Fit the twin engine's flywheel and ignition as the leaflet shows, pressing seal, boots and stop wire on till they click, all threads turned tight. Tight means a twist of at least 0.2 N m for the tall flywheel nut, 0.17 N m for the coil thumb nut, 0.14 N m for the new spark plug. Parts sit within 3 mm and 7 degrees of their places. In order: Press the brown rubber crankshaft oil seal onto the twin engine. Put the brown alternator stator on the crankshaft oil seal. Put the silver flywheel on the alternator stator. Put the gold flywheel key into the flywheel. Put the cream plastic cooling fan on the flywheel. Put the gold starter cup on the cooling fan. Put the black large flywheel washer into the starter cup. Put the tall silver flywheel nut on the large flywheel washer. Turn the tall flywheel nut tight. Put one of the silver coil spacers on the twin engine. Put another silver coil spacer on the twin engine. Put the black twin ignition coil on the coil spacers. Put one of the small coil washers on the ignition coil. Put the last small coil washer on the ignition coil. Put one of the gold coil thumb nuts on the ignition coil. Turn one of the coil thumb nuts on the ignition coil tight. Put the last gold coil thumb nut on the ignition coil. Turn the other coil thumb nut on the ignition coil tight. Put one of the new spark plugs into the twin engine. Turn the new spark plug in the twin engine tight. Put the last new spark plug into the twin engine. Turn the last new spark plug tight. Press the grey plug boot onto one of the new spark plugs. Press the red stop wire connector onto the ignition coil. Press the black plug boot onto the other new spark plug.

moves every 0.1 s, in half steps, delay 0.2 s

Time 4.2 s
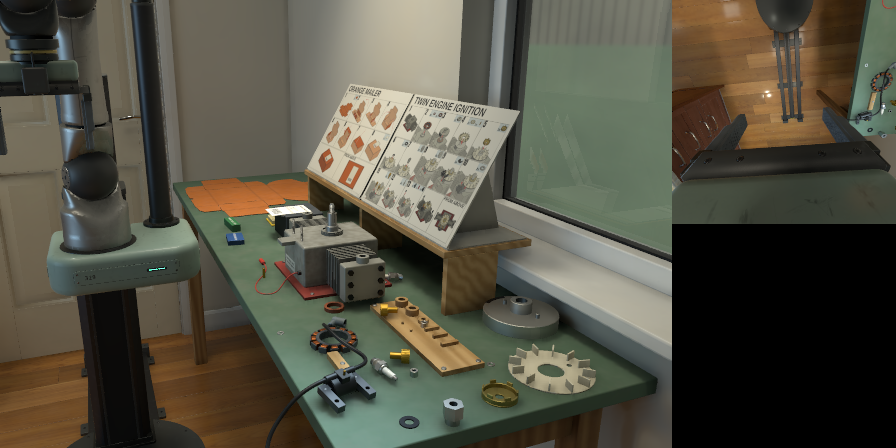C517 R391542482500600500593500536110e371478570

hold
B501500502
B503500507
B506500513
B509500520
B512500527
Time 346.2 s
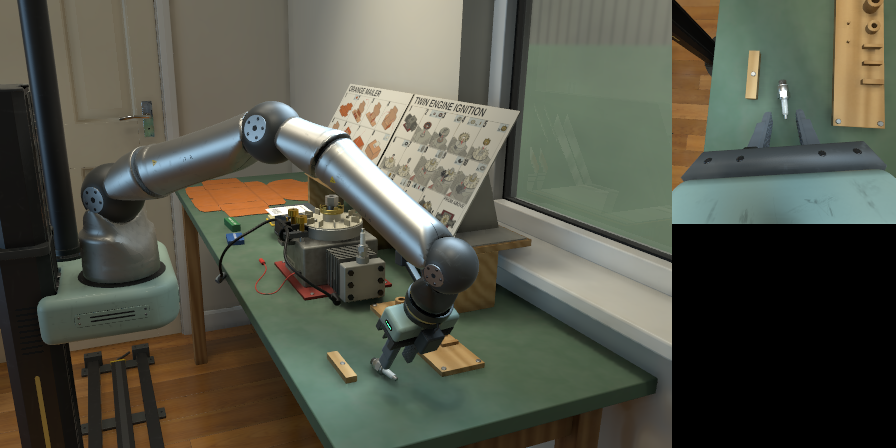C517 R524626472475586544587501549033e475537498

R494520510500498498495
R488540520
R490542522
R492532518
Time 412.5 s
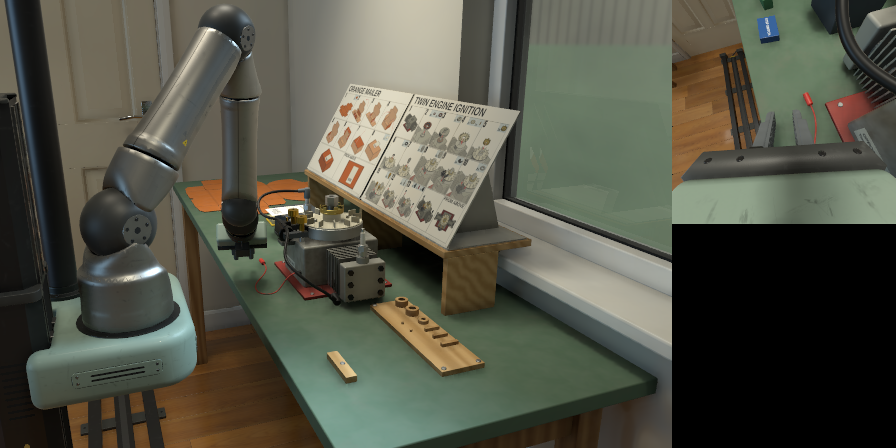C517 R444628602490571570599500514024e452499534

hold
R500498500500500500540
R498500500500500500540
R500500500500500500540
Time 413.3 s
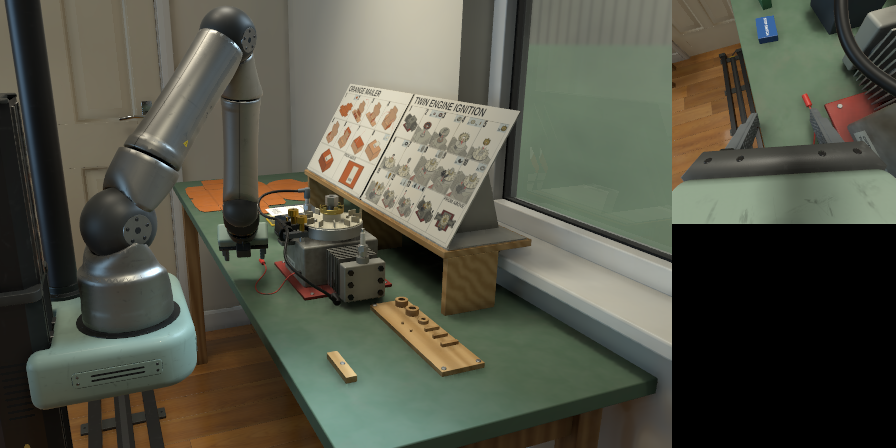C517 R444628602490571570599500514073e453500535

R506508516
R512516532
R514520536500502500500
R512520532
R508518526
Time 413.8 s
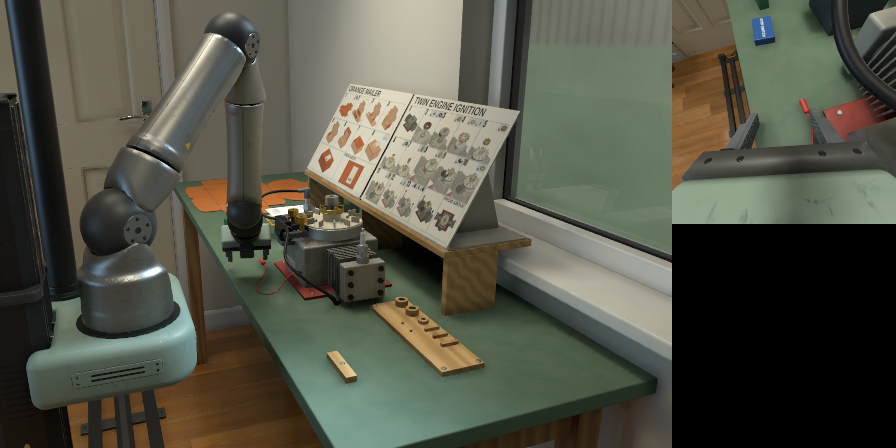C517 R446630607490571570599500514073e454502537

R504518518
R502512508
hold
R500500500
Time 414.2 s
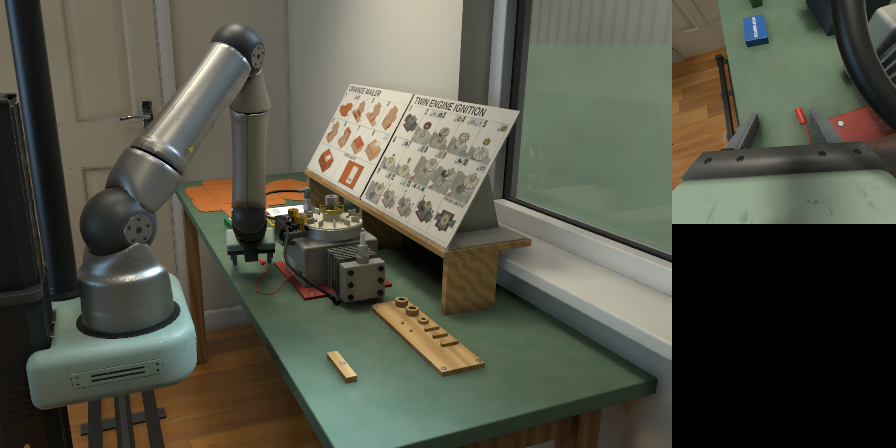C517 R447634612490571570599500514073e455507542

hold
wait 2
R500500500500500500460
R500500500500500500460
R500500500500500500460
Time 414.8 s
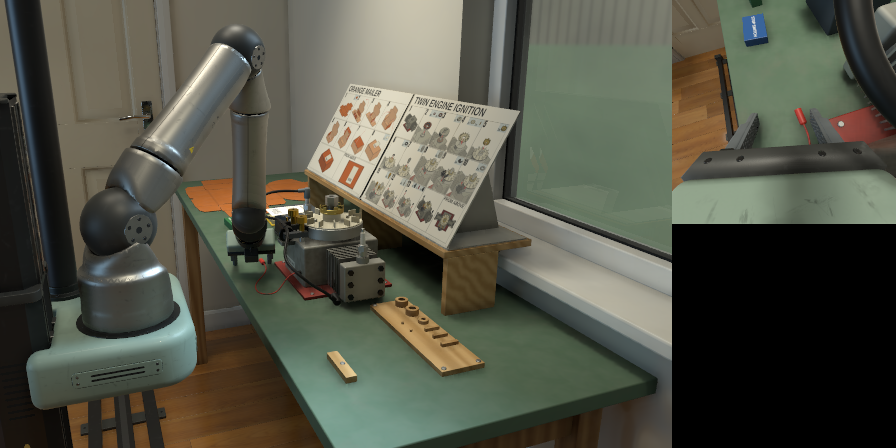C517 R447634612491571570599500513073e456507542

R500500500500500500467
hold
hold
hold
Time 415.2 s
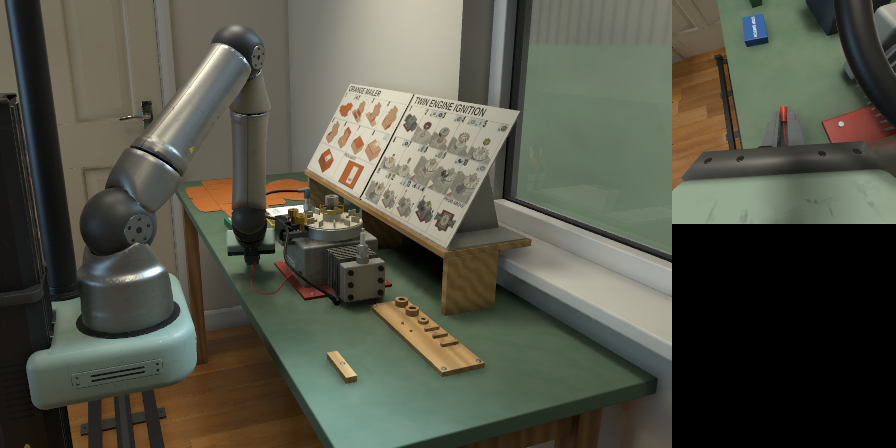C517 R447634612491571570599500513009e455507542

hold
R500500500500500500510
R500500500500500500507
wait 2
R500500502
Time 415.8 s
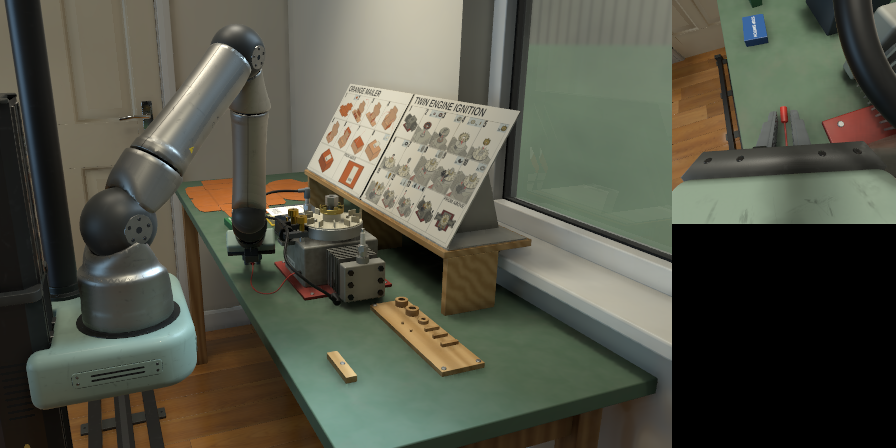C517 R447634612491571570599500513016e456507542

R500500508
R498500508
hold
hold
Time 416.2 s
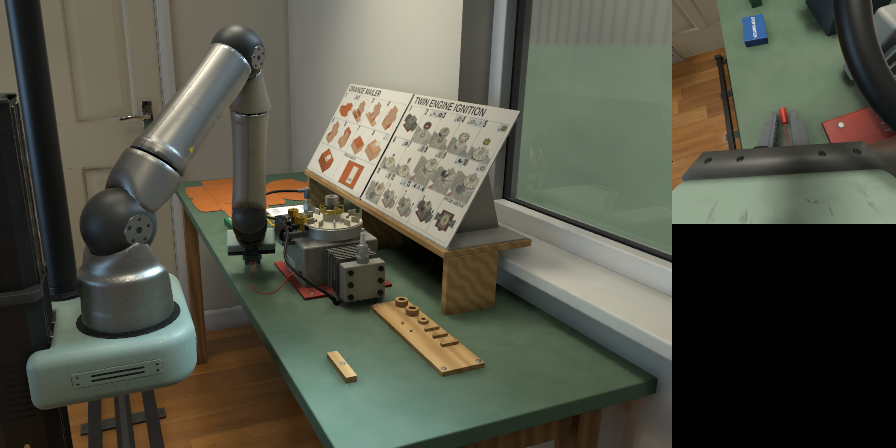C517 R447634613491571570599500513016e455507542

hold
R500500500500500500484
hold
hold
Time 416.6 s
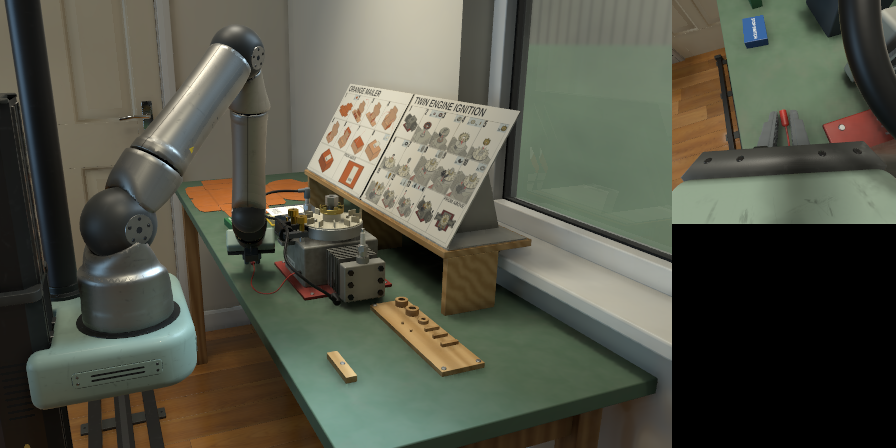C517 R447634613491571570599500513016e455507543

hold
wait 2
R492484486
R482466470
R476456460498498500500
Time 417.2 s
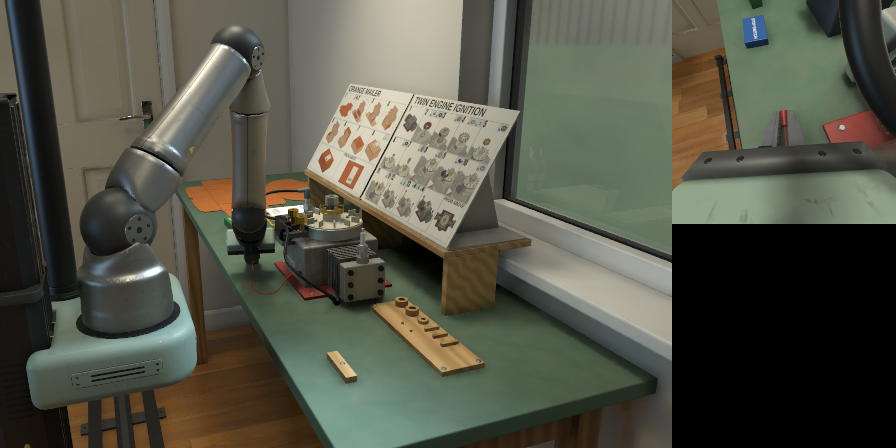C517 R447634613491571570599500513009e455507543

R476456458492496498500
R482456458478486494500
R484458460466476492500
R496466466464476490500
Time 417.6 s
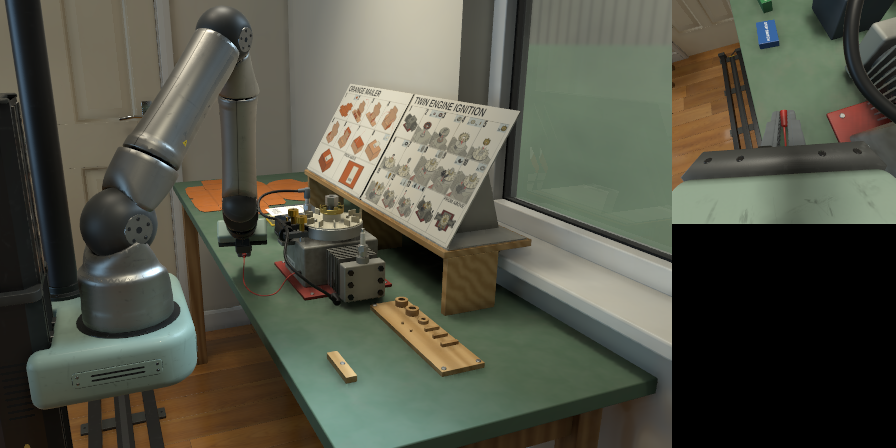C517 R443626605490572568599499515009e450498535

R506474474468480488500
R510476482474482488500
R510476484476482490500e572528456
R504476482474482492500
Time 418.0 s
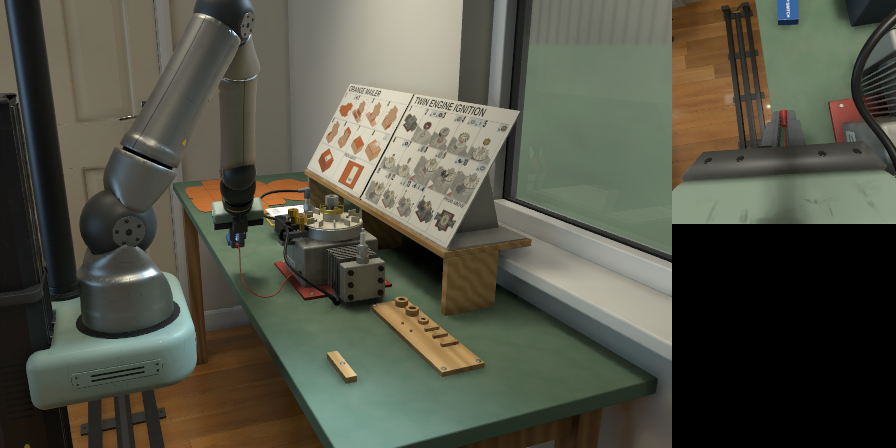C517 R441618598487588546595497531009e457493518

R512470478466476486500
R530458470452466474500
R548450468442460464500
R560448472440456456500
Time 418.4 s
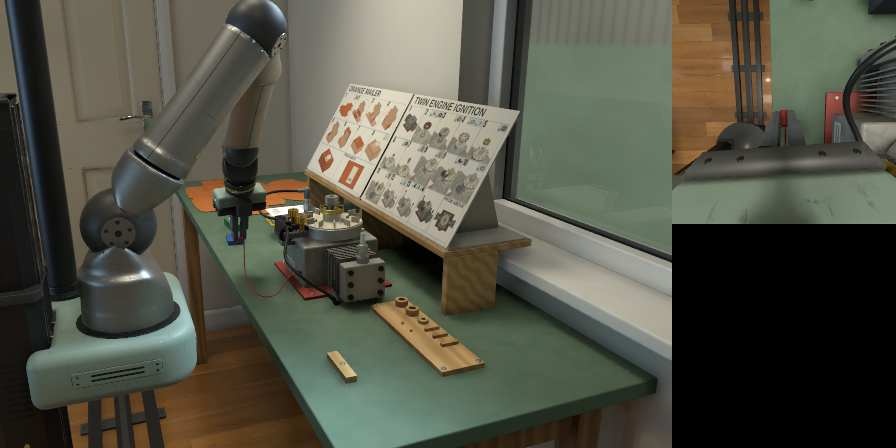C517 R443612593490596525589497546009e469498511

R570448474444456450500
R574444478450456446500e442486552
R574442482456456444500e440484544
R570444486460456442500
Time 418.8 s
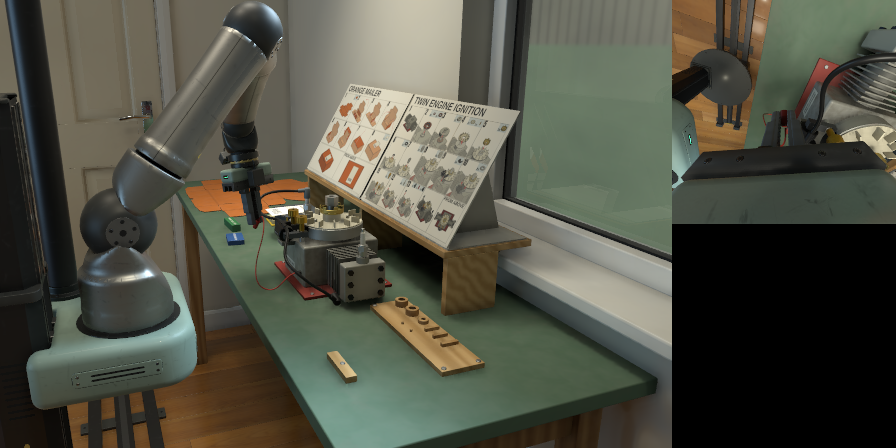C517 R456601587520597485568497573009e465499520

R556466490470466452500
R530502498484482474500
R512520500494494490500
R504514500
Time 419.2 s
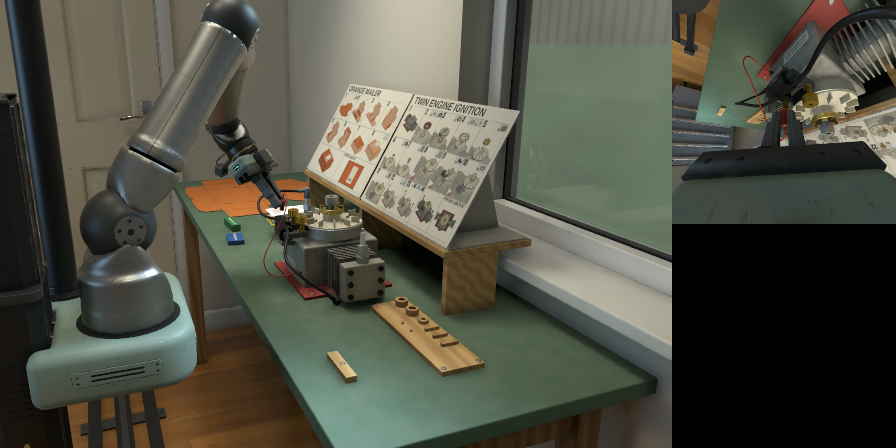C517 R470590583561574472542500591009e455496527

R500504500
hold
hold
hold
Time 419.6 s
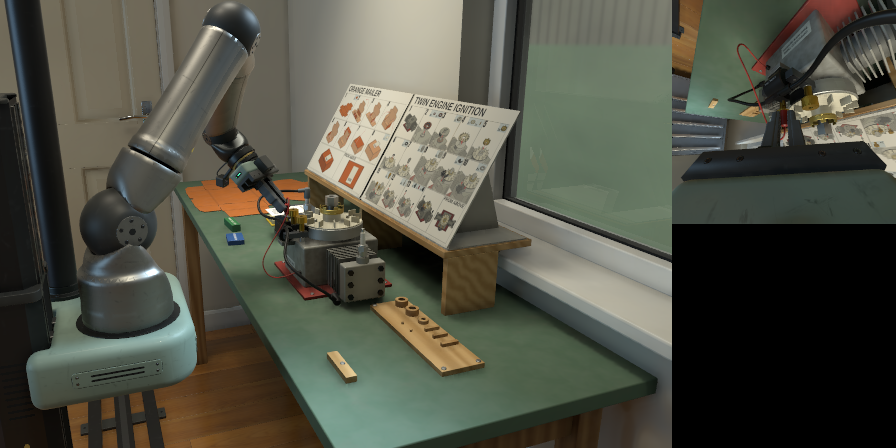C517 R472593583565571472540500592009e455498530

hold
R500502500
R498504500
R498506500
R500510500
R500512500
R500512500
